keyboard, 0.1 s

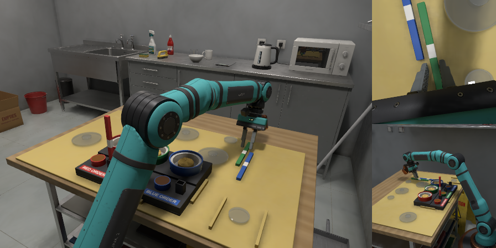R 260 490 893, -16 94 -31, -89 0 45, 23. Camera 527, 1 41 91, 100 -2 0

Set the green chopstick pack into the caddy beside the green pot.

> f1
